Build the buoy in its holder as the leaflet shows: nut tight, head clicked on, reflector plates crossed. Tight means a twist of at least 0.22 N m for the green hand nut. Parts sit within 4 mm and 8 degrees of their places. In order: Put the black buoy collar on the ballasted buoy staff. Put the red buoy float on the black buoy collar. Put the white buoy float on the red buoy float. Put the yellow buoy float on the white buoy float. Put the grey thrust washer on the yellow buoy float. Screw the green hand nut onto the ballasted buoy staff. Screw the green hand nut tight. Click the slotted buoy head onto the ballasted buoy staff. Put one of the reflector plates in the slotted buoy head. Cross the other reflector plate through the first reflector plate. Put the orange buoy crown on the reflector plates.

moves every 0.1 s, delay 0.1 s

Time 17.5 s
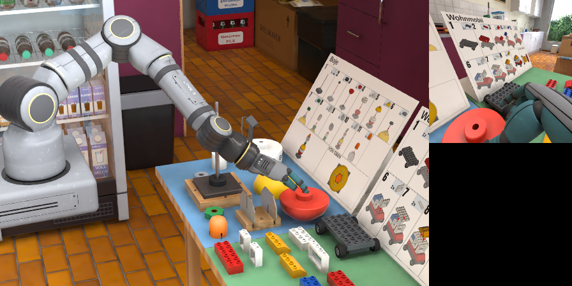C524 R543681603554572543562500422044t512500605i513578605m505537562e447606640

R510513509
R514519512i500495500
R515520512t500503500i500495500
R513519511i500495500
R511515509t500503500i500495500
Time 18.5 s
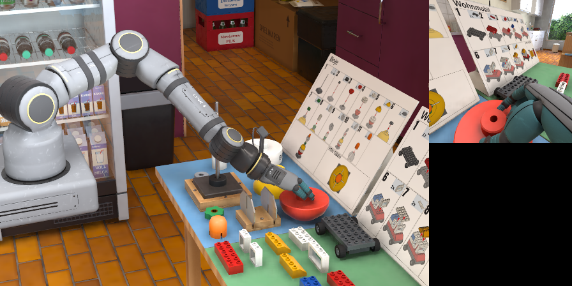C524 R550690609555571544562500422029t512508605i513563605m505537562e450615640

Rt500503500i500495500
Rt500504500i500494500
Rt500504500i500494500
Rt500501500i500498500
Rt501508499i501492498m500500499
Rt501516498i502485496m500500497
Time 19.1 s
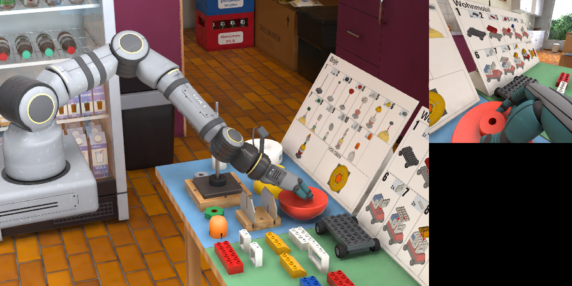C524 R550690609555571544562500422023t513511605i513558605m506537561e450615640

Rt502521496i503481493
Rt501520496i503482494m500500497
Rt501522496i503480494m500500497
hold
Rt502521496m500500497
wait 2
R500489500i503480493m500500498
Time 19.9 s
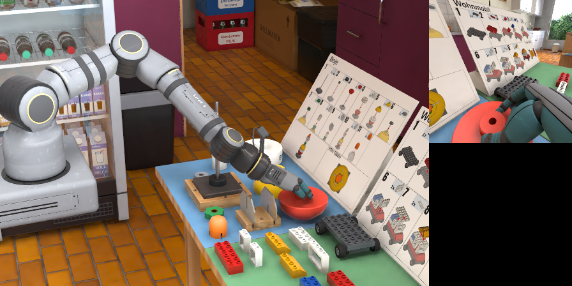C524 R550690609555571544562500422022t512512605i513557606m506537556e450615640

R499478500
R496465502500502500500
R491457504500504500500m500501498
R483449508500507500500
R476443512500509500500
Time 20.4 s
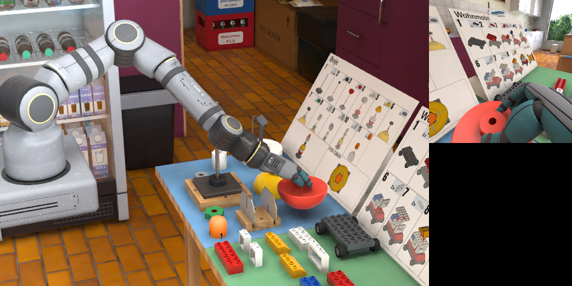C524 R548679609556571542560500420022t512512605i513557606m506537553e445603639

R472439514500510500500
R470437515500511500500
R469436515500512501500
R468436516500512501500
R468436516500512501500e449458479
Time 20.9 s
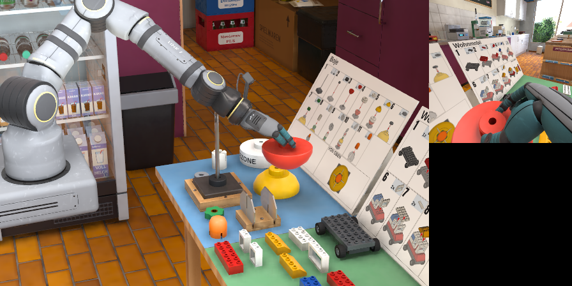C524 R538654615562571534548500412023t512512605i513557606m506538553e427582637

R468436516500512500500e452464476
R468436515500513500500
R469436515500513500500
R468436516500513500500
R466441517500513501500
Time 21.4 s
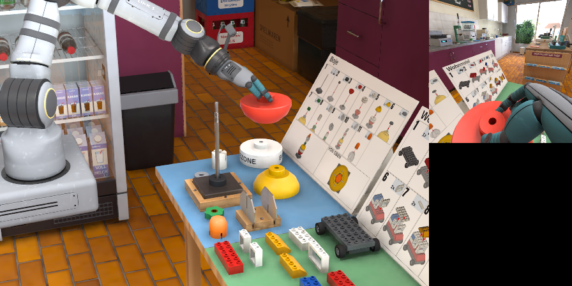C524 R525629620566571523533500406023t512512605i513557606m506538553e409570627

R459460520500513501500e470490480
R452484523500513501500
R450508524500511500500
R454522522500508500500
R464526517
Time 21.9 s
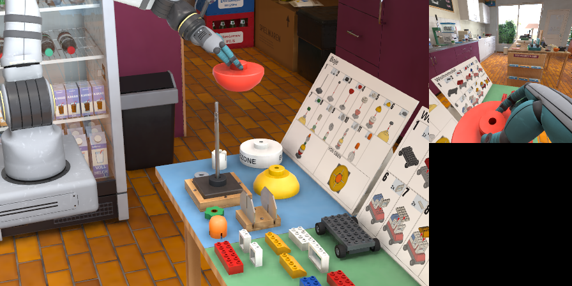C524 R508619628569572512517500402023t512512605i513557606m506538553e397568624

R474524512t503521496
R485516507
hold
hold
R499501500
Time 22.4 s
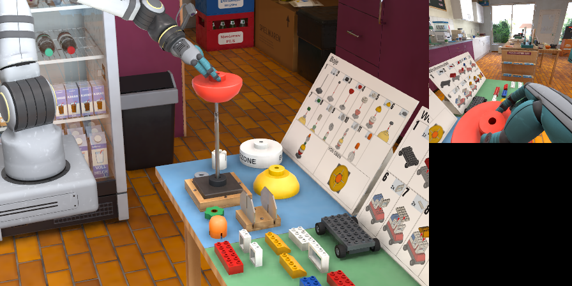C524 R500626632569572511515500401023t513512605i513557606m506538553e392570627

hold
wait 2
R501503500
R500507500
R500511500
R500515499
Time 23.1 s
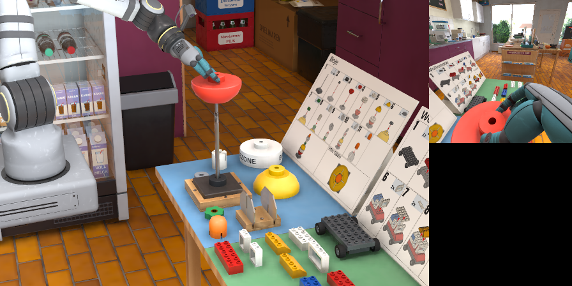C524 R500627633569572510515500401023t513512605i513557606m506538553e392570627

R500517500
R501517500
R500517500
R500518499
R500520499e500509516
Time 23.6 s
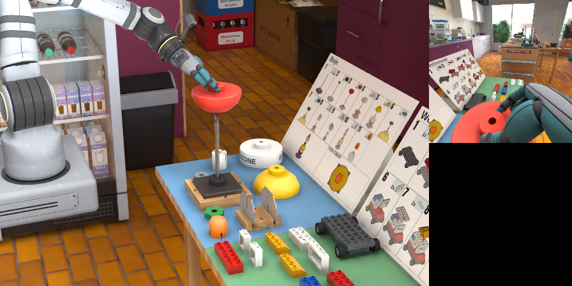C524 R500633633569572510515500401023t513512605i513557606m506538553e393572631

R500523500e498513522
R501527500e498518528
R500532500e499522530
R500535499e500524531
R500537500e501526530
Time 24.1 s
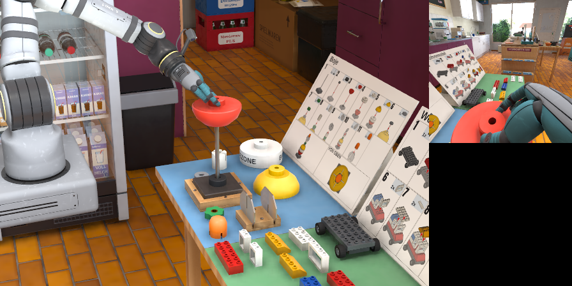C524 R500644633569572510515500401023t513512605i513557606m506538553e392579641

R500538500e502527529
R500538499e503529527
R500538499e503529525
R500538499e503530524
R500538499e504530522
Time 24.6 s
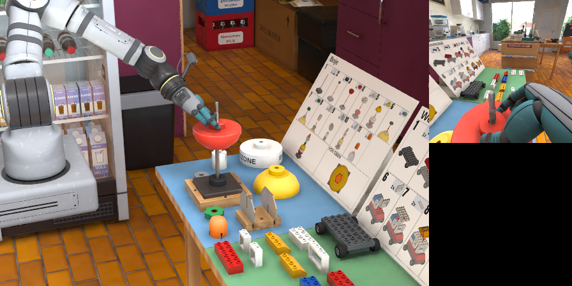C524 R500658633569572510515500401023t513512605i513557606m506538553e393590652

R500537499e505529519
R500533499e506526515
R500528500e504524513
R500522500
R500518500
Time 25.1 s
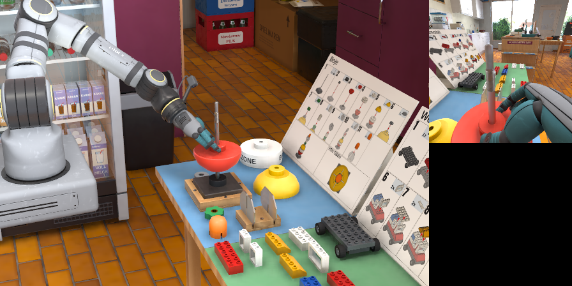C524 R500672633569572510515500401023t513512605i513557606m506538553e395601659

R500515499
R500512499
R500508499
hold
hold
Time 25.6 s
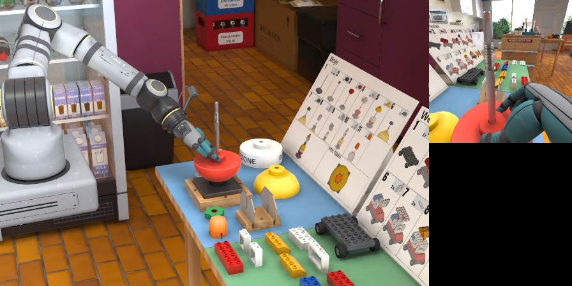C524 R500677632569572510515500401023t513512605i513557606m506538553e395604661

hold
hold
Rt502511499i501490498
Rt500499500i500499500
R496496499i500501500
R490490499t499498500i500501500
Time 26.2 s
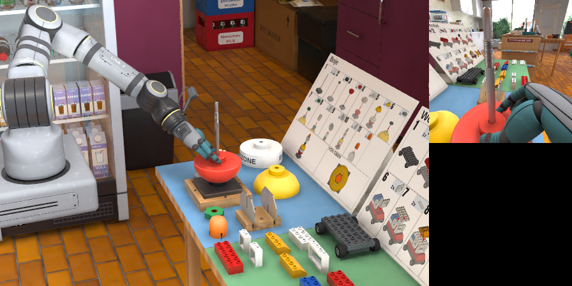C524 R499677633569572511515500401025t513510605i513559606m506538553e395604660

R481481501t500499500i500502500
R474475506500498500500t500498500i500502500
R471474523500495500500t500493500i500512500m500499504
R473476541500490500500t500489500i500516500m500500505
R481483556500486500500t500489499i500516499m500500505
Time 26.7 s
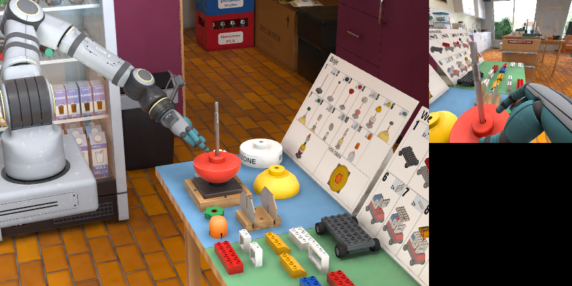C524 R491669636568572513518501402033t513506605i513566606m506537554e386598657

R493490563500484500500t500494499m500500505
R513502560499483500500t500499500m500500504e507504504
R531513554500483500500t500502500m500499504
R546521546500484500500
R554526541500484500500
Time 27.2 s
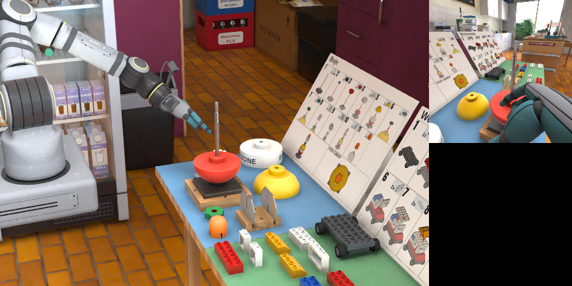C524 R495668661564572528540500408045t513500604i513578605m506536562e385599657

R557528537500485500500
R558528535500485501500
R553526531501486501500
R547523527501488500500
R537518521501490500500
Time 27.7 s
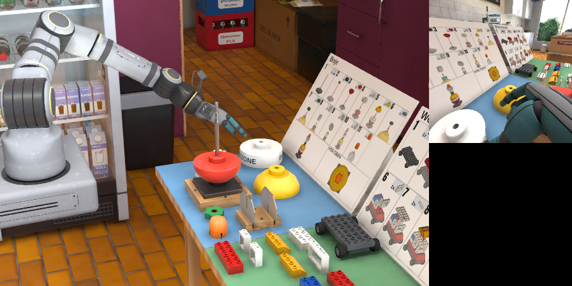C524 R516679676557573539557500418044t513500604i513579605m506536562e406609662

R527514515501493500500
R517508508
hold
R503502501
R501501500
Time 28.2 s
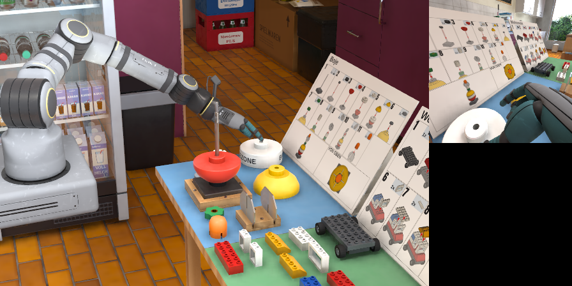C524 R523682680554572543562500421044t513500604i513579605m506536562e413613662

hold
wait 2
R505506503t500503500i500496500
R510513507500499499500t500505500i500494500
R514519510t500505500i500493500
R515521511t500505500i500494500
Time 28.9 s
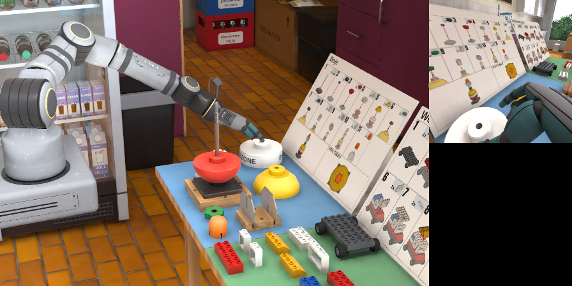C524 R525685682554572543562500422038t513504604i513573605m506536562e415616663

R513519510t500504500i500494500
R511516508t500504500i500494500
R508511505t500504500i500495500
R505507504t500504500i500495500
Rt500504500i500495500
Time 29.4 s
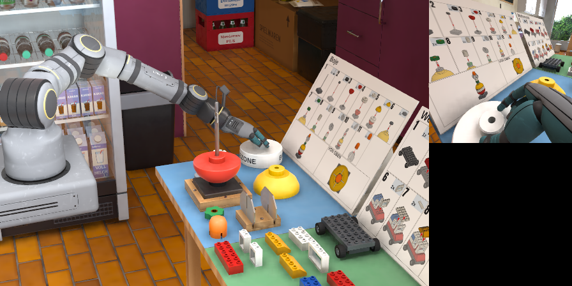C524 R529691685555572543562500422028t513510604i513565605m506536562e420623662

Rt500504500
Rt500504500i500496500
Rt500504500i500501500
Ri500497500
Rt501510499i501490498m500500498
Rt501516497i502482496m500500497
Rt501518496i502481495
Rt501520496i502481495m500500497
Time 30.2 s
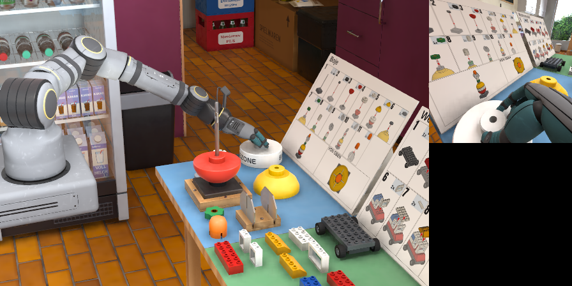C524 R529691685555572543562500422021t513515604i513560605m506536559e420623662

Rm500500497
R500494499i502481495
R500484499m500500497e501484498
R499472498500501500500
R498464495500502500500
R494456490500505500500m500500498
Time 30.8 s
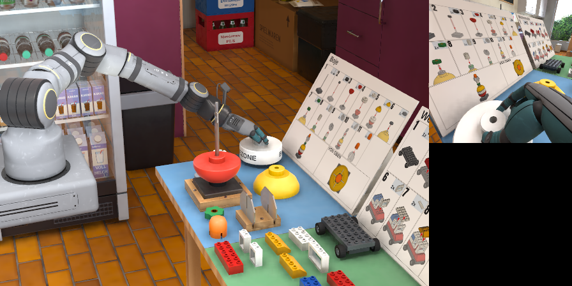C524 R529686685555572543562500422021t512515604i513560605m506536555e420617662

R490449483500508500500
R487442478500510500500
R485439475500511500500
R484437474500512500500m500501499
R484437473500513500500e480460484
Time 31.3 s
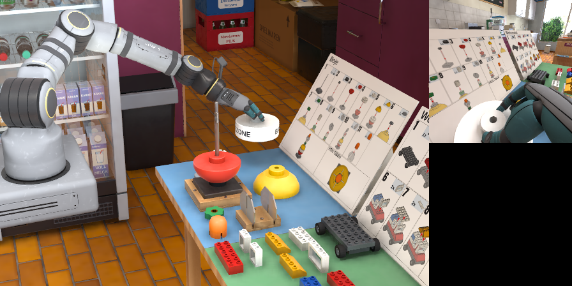C524 R525664678559571537553500415021t512515604i513560605m506536554e412602659

R484437473500513501500
R484437472500513501500
R483439470499513500500
R481442467499513500500
R478447461499513500500
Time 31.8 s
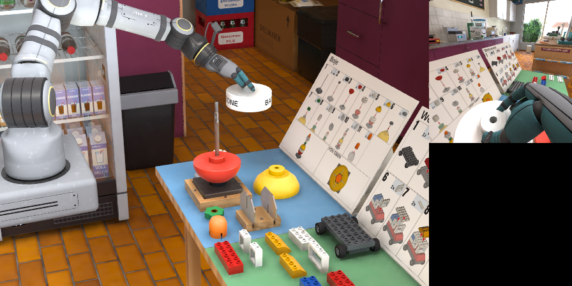C524 R519640667564572526538500408021t512515604i513560605m506537553e404588651

R474454455500513500500e476474476
R471463450500513500500e473476474
R468471446500513500500e471479474
R469483446500512500500e471484478
R471497449500509500500e473489483
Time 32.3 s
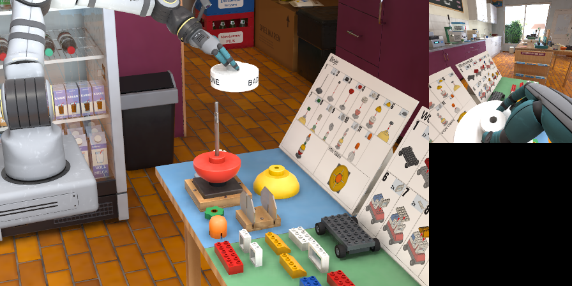C524 R508623648568572515522500402021t512515604i513560605m506537553e393579642

R476509457499506500500e477495488
R482516468499504500500
R488515479
R494510489
hold
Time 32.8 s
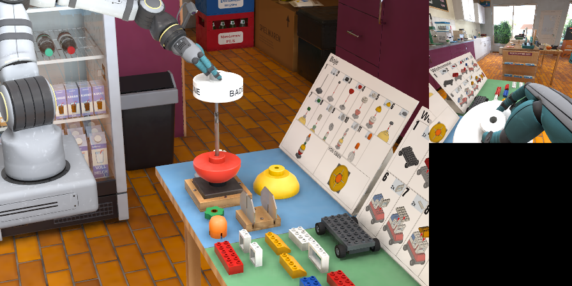C524 R500626634569572510515499401021t512515604i513560605m506537553e387578639

hold
hold
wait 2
R500504500501500500500
R500507500502500499500
R500512499
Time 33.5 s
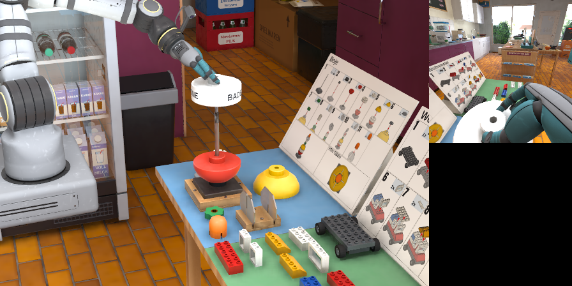C524 R499628633569572510515500401021t512515604i513560605m506537553e387578639

R500515499
R501516499
R501517499
R500517499
R500517500
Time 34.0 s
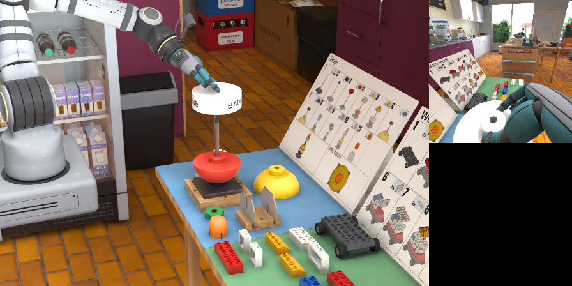C524 R500633633570571511515501401021t512515604i513560605m506537553e387580641

R500517500
R500517500
R500518500
R500519499
R500524499
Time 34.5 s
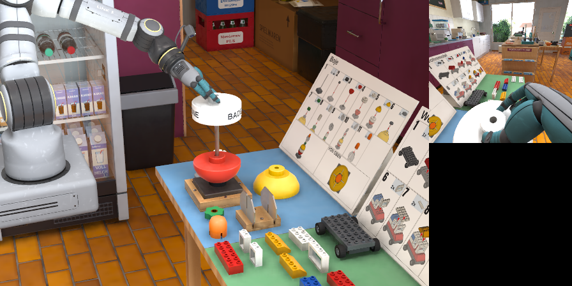C524 R499640633570571511515501401021t512515604i513560605m506537553e388583645

R500528500
R500533500
R500536500
R500537499
R500537499e509516515
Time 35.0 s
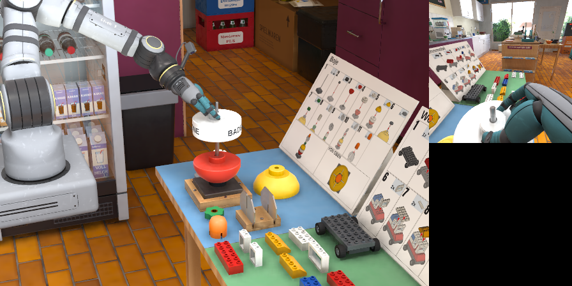C524 R499652633570571511515501401021t512515604i513560605m506537553e390589651

R500532499
R500527499
R500521500e503514510
R500517500t503520496e501514509
R500514500
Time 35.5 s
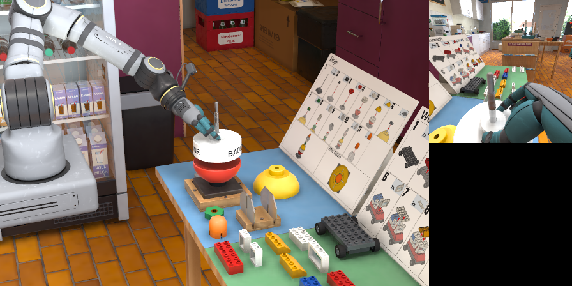C524 R499663633570571511515501401021t512515604i513560605m506537553e393594655

R500511499
R501508499
hold
hold
hold
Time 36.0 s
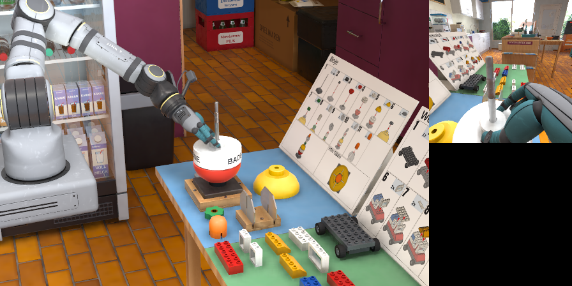C524 R499667633570571511515501401021t513515605i513560605m506537553e393597657

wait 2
Rt501515497i501486497
R499500500t500505499i500495499
R496496499t500499500i500501500
R491491498t500499500
R485482497t501498500i501502500
R482473497t500498500i500502500
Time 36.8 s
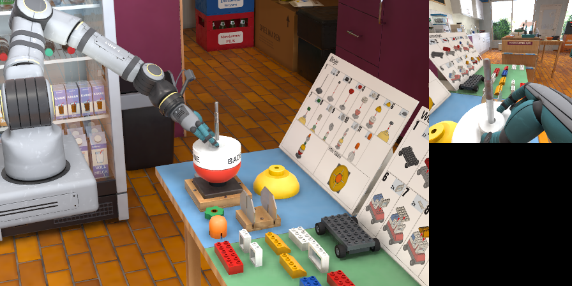C524 R497664633570571511515501401024t513513605i513562605m506537553e390595655

R487459498500500502500t500495500i500506500m500499503
R496447500499500504500t500491500i500511500m500500505
R506438501499500506500t500488500i500514500m500500506e500463468
R514436502499500507500t500491500m500500505e509466469
R526439504499500507500m500500505e523471476
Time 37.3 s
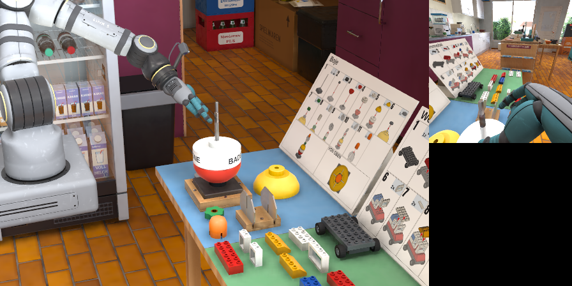C524 R495644633566575511515501401042t513501605i513576605m506537559e386583645

R538447507498500508500i500502500e536480485
R551462510498500507500
R559479513498500507500
R561501513499500507500
R558521513499500508500
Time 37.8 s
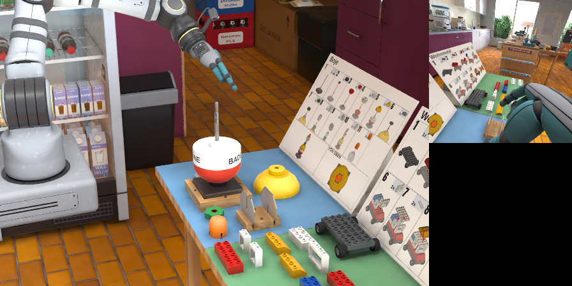C524 R514630637557581508515500401045t513499605i513579605m506537562e405580643

R546542510499500508500
R534557507499500508500
R523566504500499507500e536530511
R516569503500499507500e531530510
R513569502500499506500e528531508
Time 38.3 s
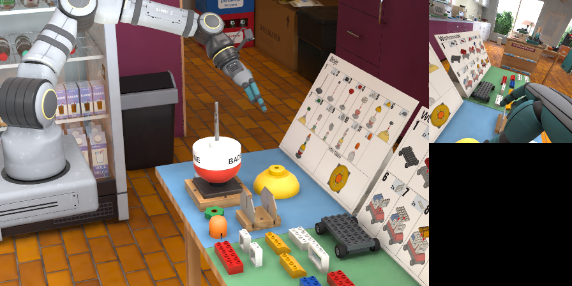C524 R527650640548587507515500401045t513499605i513578605m506537562e423592649

R511568502499500506500e527534508
R510561502499500506500
R509553501500500505500
R507541501500500504500
R505530500
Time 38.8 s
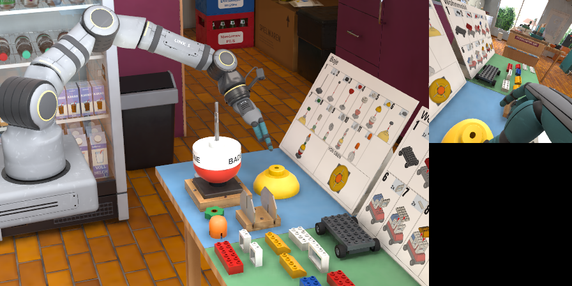C524 R531673641542591506514500401045t513499605i513578605m506537562e433605651

R503518500
R501509500500500501500
hold
hold
hold
R504509500t500502500i500498500
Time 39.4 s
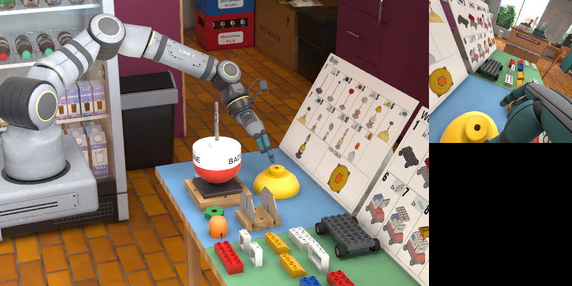C524 R532678641540591506514500401045t513499605i513578605m506537562e435608651

R507516501t500504500i500495500
R510524501
R511526501t500504500i500495500
R510524501t500504500i500495500
R508520501
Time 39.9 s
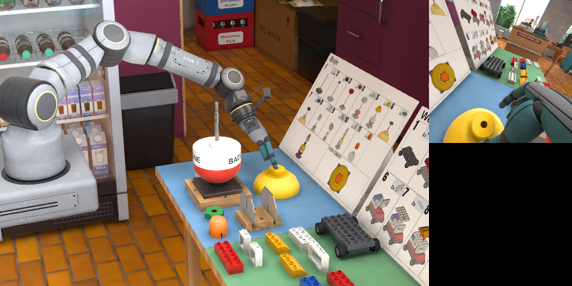C524 R535685642540591506514500401038t513504605i513573605m506537562e439614651

R506513500t500503500i500495500
R504509500t500503500i500495500
Rt500503500i500495500
Rt500503500i500495500
Rt500504500i500495500
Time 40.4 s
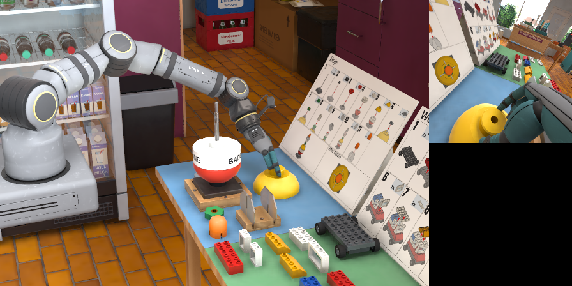C524 R537689642540591506514500401030t513508605i513566605m506537562e441618650

Rt500504500i500495500
Rt500504500i500494500
Rt500504500i500494500
Ri501496499
Rt500511498i501490497m500500498
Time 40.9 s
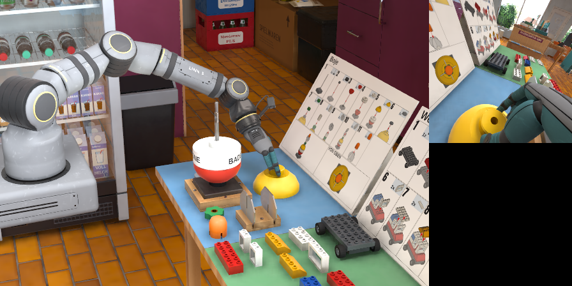C524 R537689642540591506514500401024t513511605i512560606m506537562e441618650

Rt501519497i502483495m500500497
Rt501520496i502482495
Rt502520496i503481495m500500497
Rm500500497
R500494500
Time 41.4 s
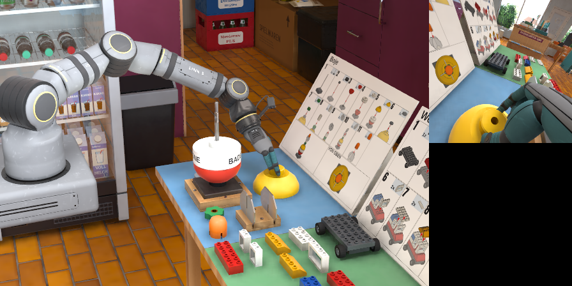C524 R537690642540591506514500401022t513513604i513559605m506537558e441618650

R500484500i502480494m500500497
R499473501500499500500e495480498
R498465503
R495457507500498500500m500500498
R491449512500498500500
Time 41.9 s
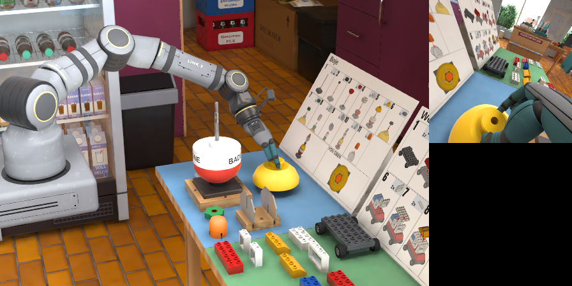C524 R536681642540591506515500401022t513513604i512559605m506537555e439611650

R488442516500497500500e478473504
R486438519500497500500t501520496m500501499e477472502
R485437521500496500500e478472500
R485436521500496500500e481472496
R485436520500496500500e483473494
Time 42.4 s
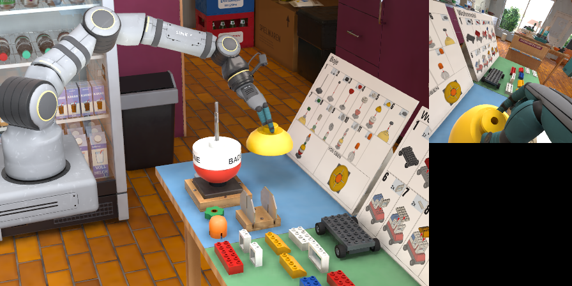C524 R531658649540591508520500402022t513513604i512559605m506538553e430600650

R485436519500496500500
R482437513500496500500
R477439502500496500500
R471445488500496500500
R466454472500496500500e460458476
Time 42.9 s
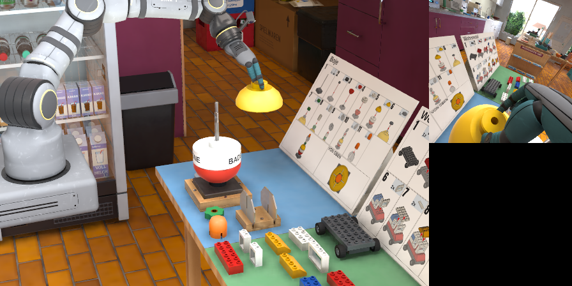C524 R524633655540591511525500403022t513513604i512559605m506538553e421588647

R463464460500496500500e457456468
R461473451500496501500
R461486452500496501500
R462501459
R466514470
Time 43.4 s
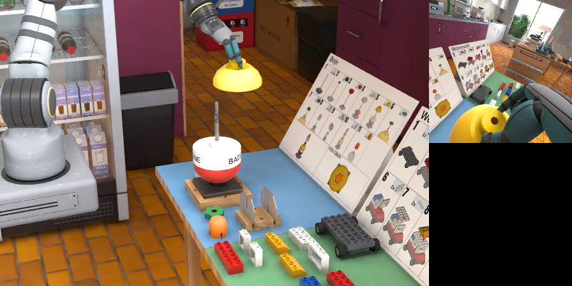C524 R509620639540591513531500405022t513513604i512559605m506538553e404572633

R472520481
R480518490
Re492497493
R495506498
R499502499
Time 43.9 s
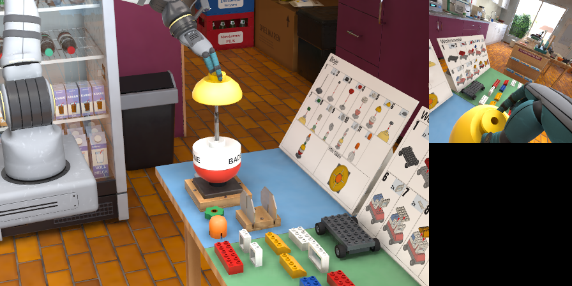C524 R500626633539591513532500405022t513513604i512559605m506538553e398570628

hold
hold
R500503500
R500506500499500500500
R501510500
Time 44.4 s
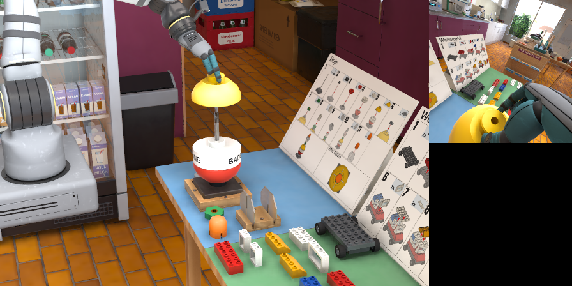C524 R500626633539591513531500405022t513513604i512559605m506538553e398570628

R501513500
R500515500
R500516500
R500517500
R500517500
